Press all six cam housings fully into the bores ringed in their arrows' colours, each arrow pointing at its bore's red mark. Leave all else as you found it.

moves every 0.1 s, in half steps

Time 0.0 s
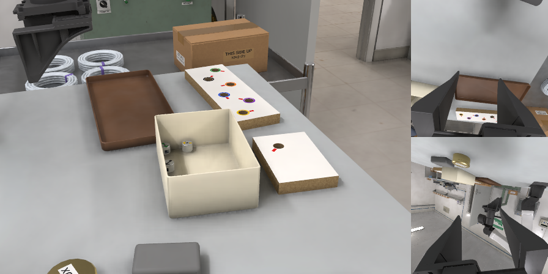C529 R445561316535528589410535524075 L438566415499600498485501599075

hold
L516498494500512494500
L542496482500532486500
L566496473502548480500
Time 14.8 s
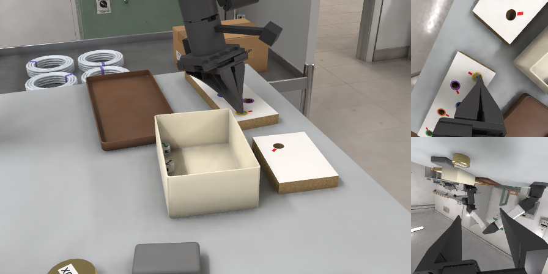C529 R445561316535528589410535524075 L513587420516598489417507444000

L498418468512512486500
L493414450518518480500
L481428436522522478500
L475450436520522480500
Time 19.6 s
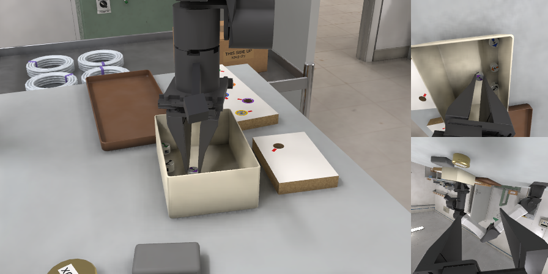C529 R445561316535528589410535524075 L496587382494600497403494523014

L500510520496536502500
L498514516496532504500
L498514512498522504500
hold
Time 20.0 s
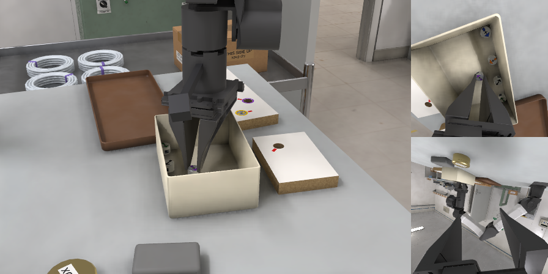C529 R445561316535528589410535524075 L495588384493600497408495540014

hold
L500506502498500502516
hold
L500506502
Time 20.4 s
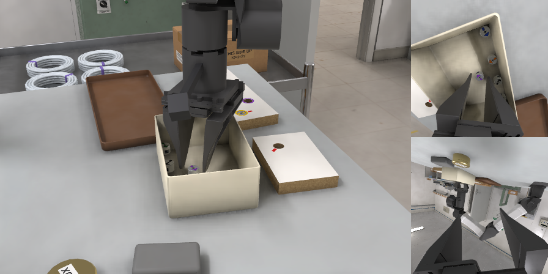C529 R445561316535528589410535524075 L495588384493600497409495540030

hold
L500504502502498502500
L500496498520478494500
L500490496542456486500
L498492494558444489500
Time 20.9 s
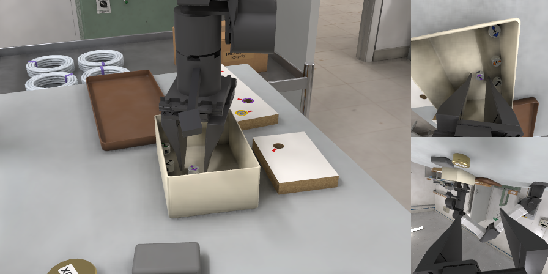C529 R445561316535528589410535524075 L495589384495599513403492522030

L500494492560444495500
L502494496550454499500
L504502498536466500500
L500508498522482500500
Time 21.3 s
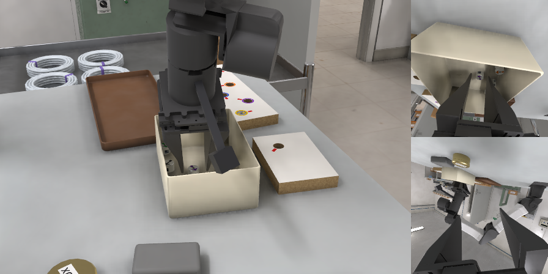C529 R445561316535528589410535524075 L496587384490592539401492492030

hold
L500508500504498502500
hold
L500508498
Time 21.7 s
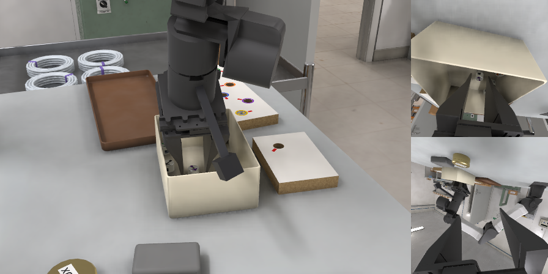C529 R445561316535528589410535524075 L496587384489591541401492490030

L500506498502500500470
hold
hold
hold
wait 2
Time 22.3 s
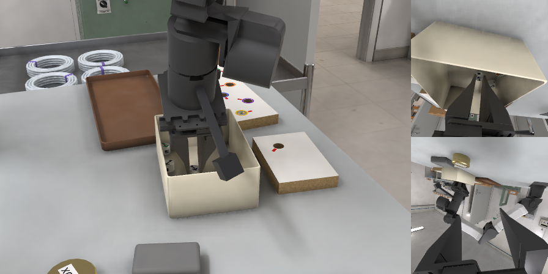C529 R445561316535528589410535524075 L496587384489591541401492490014

L504470498500500490500
L508434498496502480500
L508408506490508474500
L508402518486518476500
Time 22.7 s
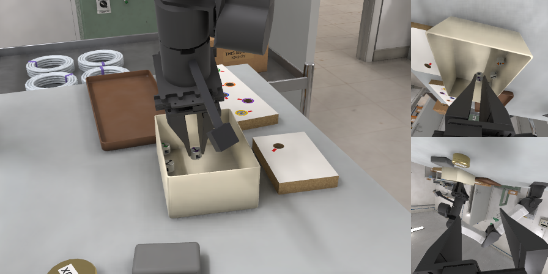C529 R445561316535528589410535524075 L497578384499593537400501493014

L510430534482542486500
L513462550484564496500
L515486560486578502500
L517494558488582502500
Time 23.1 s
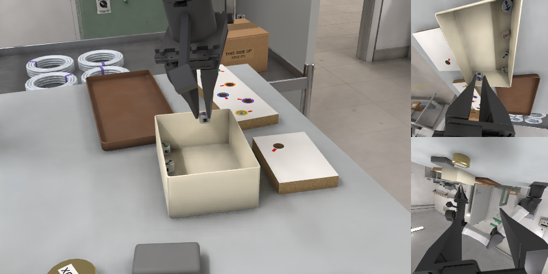C529 R445561316535528589410535524075 L500572393513596525406505533014

L517496560490584498500
L521498562494586496500
L529498562496584492500
L535500560498584490500
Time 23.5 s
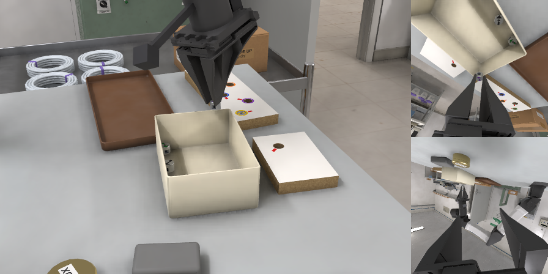C529 R445561316535528589410535524075 L503573404525596510438508578014

L537502560502584488500
L535508562506584488500
L531512564508584488500
L529516566508584490500
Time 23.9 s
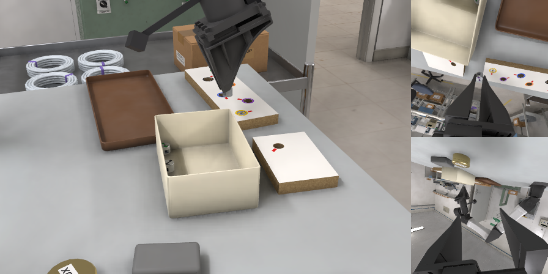C529 R445561316535528589410535524075 L508574415533594497489507599014

L531514564510584488500
L531514560512582486500
L531514558514580484500
L533518556514576482500
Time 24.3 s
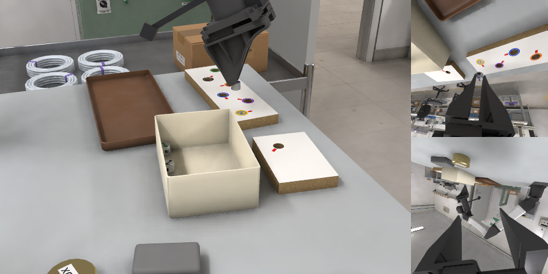C529 R445561316535528589410535524075 L513576426536592487541497591014

L533520556512572480500
L529524554512566480500
L530532544508550484500
L528540532506534488500
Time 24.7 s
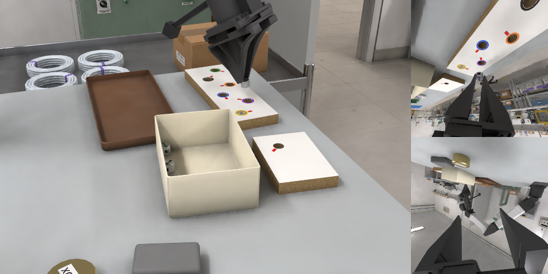C529 R445561316535528589410535524075 L517580434539590479571485569014

L518536516
L510522508
hold
hold
L500522490498504504500
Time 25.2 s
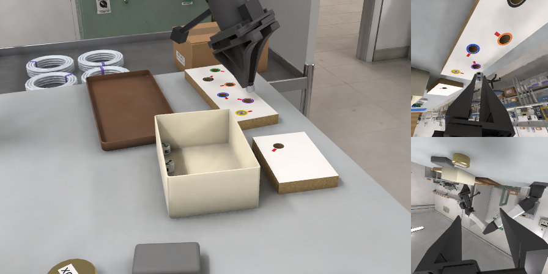C529 R445561316535528589410535524075 L519582436540589478574482565014

L498530480496506506500
L494540484
L494542486498504506500
L494540488
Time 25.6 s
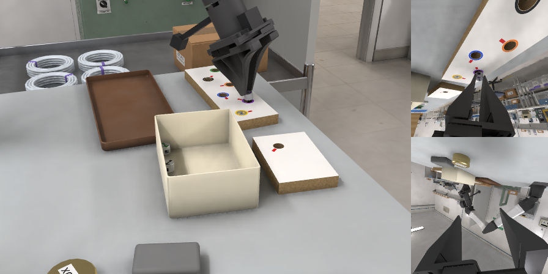C529 R445561316535528589410535524075 L519586434538590477575485564014

L496530490
L490522490500500502500
L486516490
L480514498
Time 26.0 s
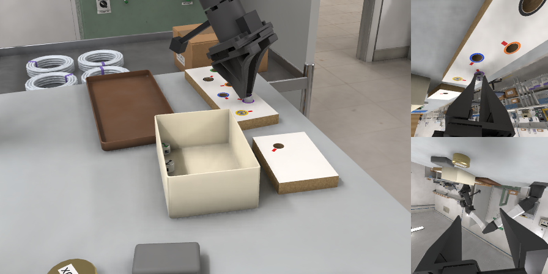C529 R445561316535528589410535524075 L518586434540589478575483564014

L476514504498500506500
L474514494
L474514486
L476522490496500520500
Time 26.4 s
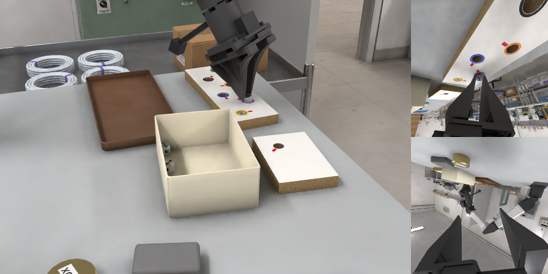C529 R445561316535528589410535524075 L518586434541588478575482564014

L478528494494500532500
L484526494494500532500
L488524496496500526500
L490524496498500522500
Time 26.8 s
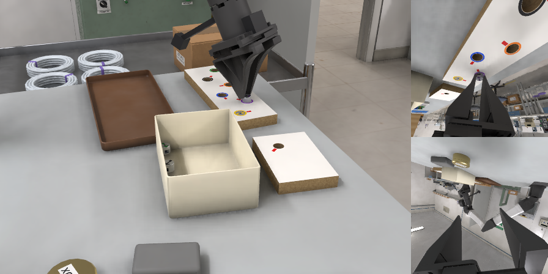C529 R445561316535528589410535524075 L518586434530592475576492564014

L490524496498500518500
L490524496500500516500
L490524496500500514500
L488526496498498516500
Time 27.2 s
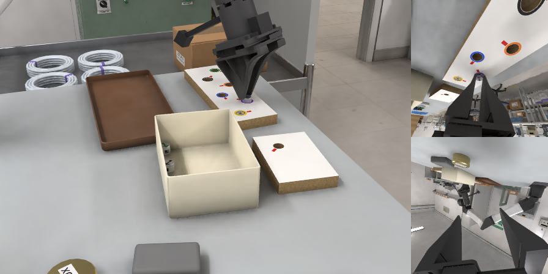C529 R445561316535528589410535524075 L518587434526593475576496564014

L488524496
L490520494498500514500
hold
L492520496500500512500
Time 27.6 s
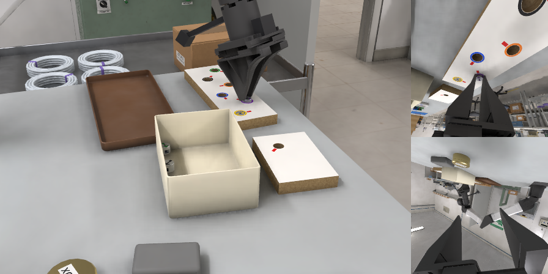C529 R445561316535528589410535524075 L518587434522594474576500565014

L494518498500500510500
L492518496
hold
hold
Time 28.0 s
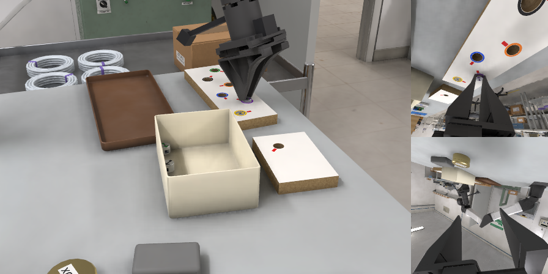C529 R445561316535528589410535524075 L519587434521594474576501565014

L488524496500500508512
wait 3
L486520494
L492504496498498504500
L498486498500498500500
L502480490500500496500
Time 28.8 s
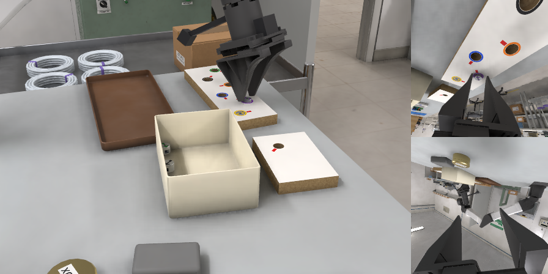C529 R445561316535528589410535524075 L519586434522594474576500565026

L504476488502500492500
L506474486502500490500
L504476484502500492500
hold
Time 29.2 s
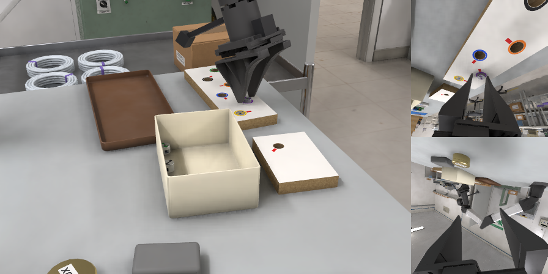C529 R445561316535528589410535524075 L520585433526593475576496565026

hold
hold
L514464506502500488500
L520452516502500482500
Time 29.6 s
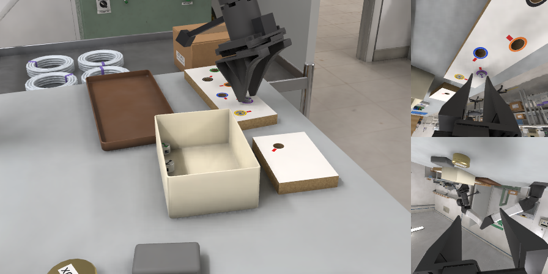C529 R445561316535528589410535524075 L519585433526593475576496565026

L520454512
L514464510502500488500
hold
hold
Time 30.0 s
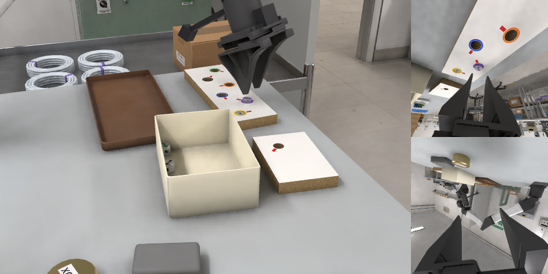C529 R445561316535528589410535524075 L521583434529593475576494564026

L506478508500500492474
hold
hold
hold
L504486504502500496500
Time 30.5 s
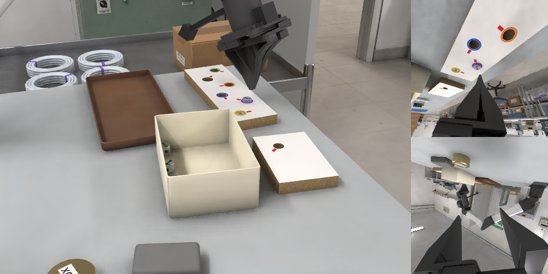C529 R445561316535528589410535524075 L521582434530592475576493565000

L496510504500498502500
L490534506500496510500
L488544504500496512500
L486546504500498510500
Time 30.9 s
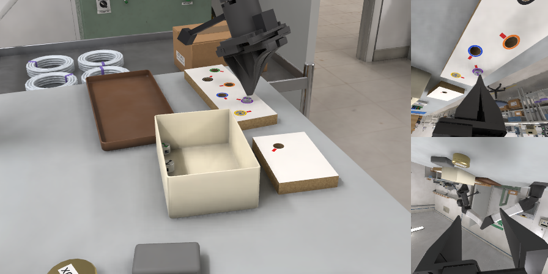C529 R445561316535528589410535524075 L520585434527593476576495565000

L484546502498498510500
L480552500498498512500
L472556498498498518500
L466564496496498522500
L464566498496498522500
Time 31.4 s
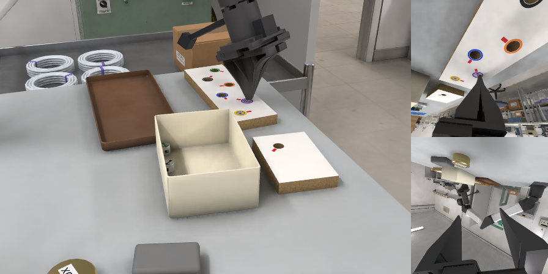C529 R445561316535528589410535524075 L520587434527593475575496565000

hold
hold
L482528498498500512500
L498488498500500504500
L502454496502496498500
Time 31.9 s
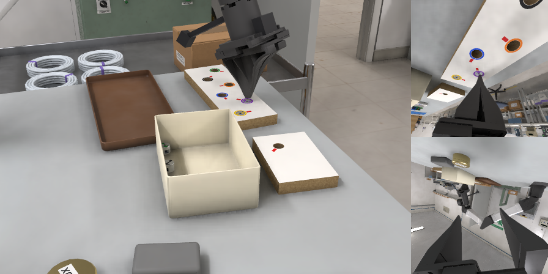C529 R445561316535528589410535524075 L519585433526593475576497565000

L506432492504490494500
L502442482504484494500
L498454474504480496500
L494460470506476496500
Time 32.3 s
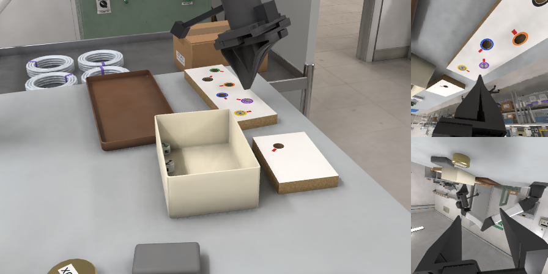C529 R445561316535528589410535524075 L519580431528594480568496573000

L494464468506472496500
L488470462504466498500
L482474456504458500500
L473476440504444502500
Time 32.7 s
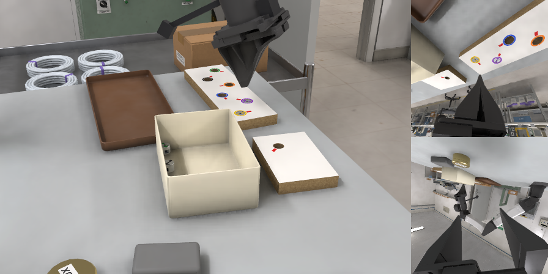C529 R445561316535528589410535524075 L517576423531594489549494587000

L469470426502432502500
L469462416498426504500
L471456416494422506500
L467478422492426514500
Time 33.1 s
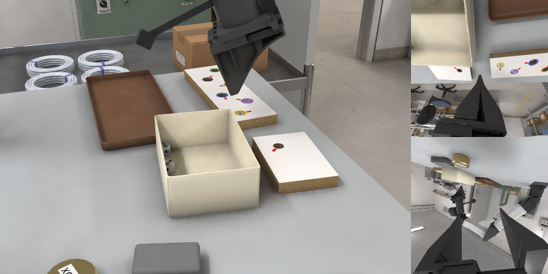C529 R445561316535528589410535524075 L510573408527596502503497600000

L467500430490432520500
L475508436490440520500
L481510440490446520500
L481510442492450520500
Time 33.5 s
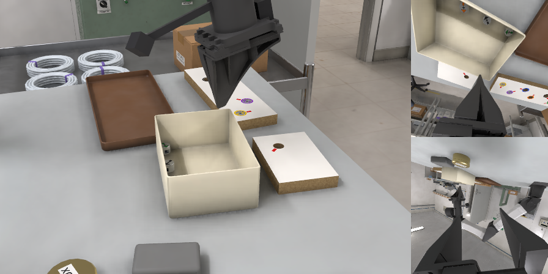C529 R445561316535528589410535524075 L506572397515599503465503594000

L481512444492456518500
L488510460494470512500
hold
hold
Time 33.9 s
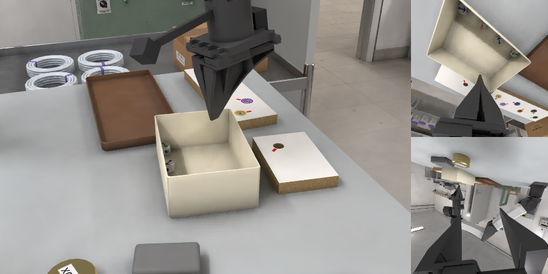C529 R445561316535528589410535524075 L503573391508600502449503586000

L500504494
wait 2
L480506490500514506528
L462508488500530510500
L452518485500538514500
L456516488498538512500
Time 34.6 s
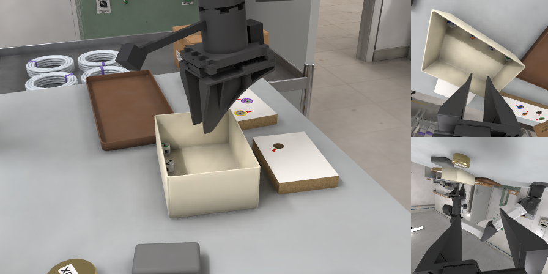C529 R445561316535528589410535524075 L498576390502600502462499593028

L462514488498538512500
L464514490496536512500
L464518488496534510500
L462526488496528510500
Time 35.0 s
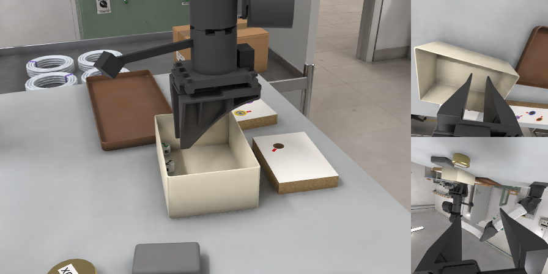C529 R445561316535528589410535524075 L492581389494600501484498599028

L472530488498518506500
L486526492
L494514494
hold
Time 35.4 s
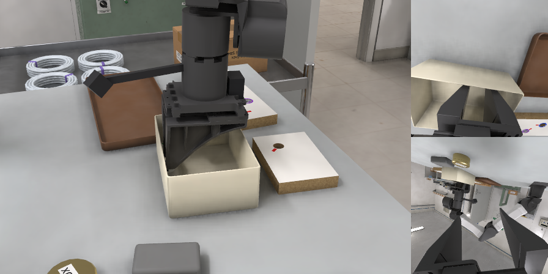C529 R445561316535528589410535524075 L488587388490600501491498600028

hold
hold
L500490494498502498472
hold
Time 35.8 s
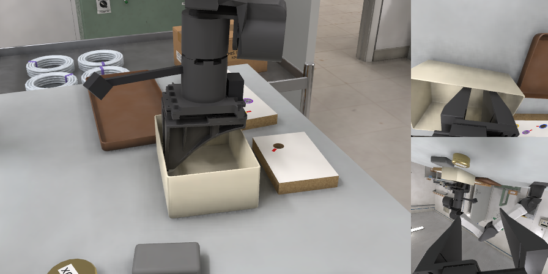C529 R445561316535528589410535524075 L488587388490599501491498600014

hold
hold
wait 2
L514496486500482500500
L524500478502460500500
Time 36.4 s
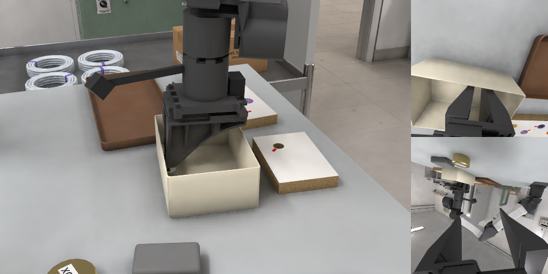C529 R445561316535528589410535524075 L489587387490599501484497599014

L532502476502442500500
L528504480504434500500
L524502482502432498500
L522498486502430496500
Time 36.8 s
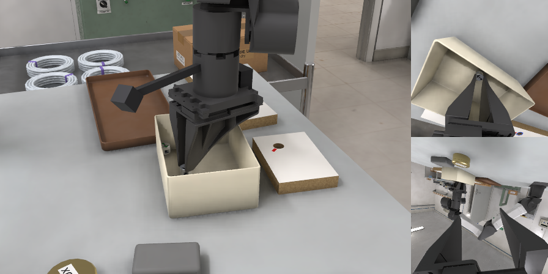C529 R445561316535528589410535524075 L494586383492600499445496584014

L522496488502428496500
L518494490502428496500
L514494492502430496500
L512490492500430496500
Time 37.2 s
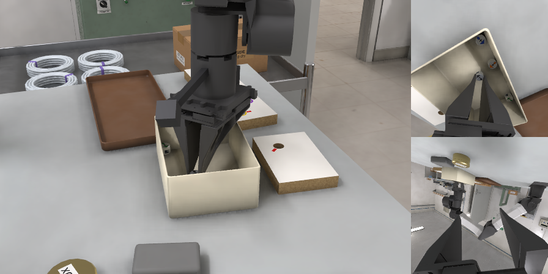C529 R445561316535528589410535524075 L497588381493600499414494551014

L512488492500434494500
L510490494500438494500
L506492498500446496500
L502494498498456498500
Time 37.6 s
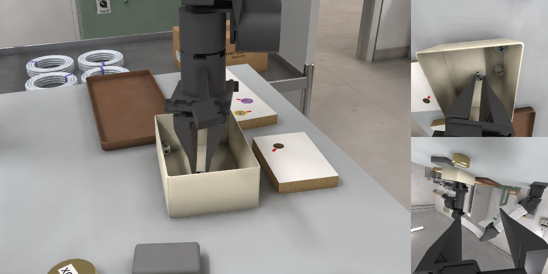C529 R445561316535528589410535524075 L498588380495600498401495515014

L502492500498472498500
L502492500
L502490500498494496500
hold
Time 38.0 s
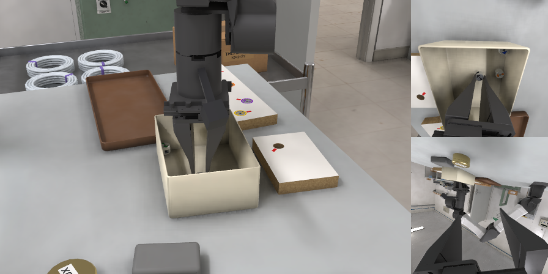C529 R445561316535528589410535524075 L498588380495600498400495507014

hold
L504490500498498496516
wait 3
L504488500
hold
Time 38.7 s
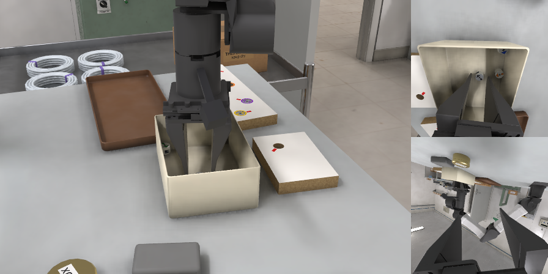C529 R445561316535528589410535524075 L498588380495600498400495507030

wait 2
L504490500500502498500
L502494498506522498500
L502498496516548500500
L504502496522566498500
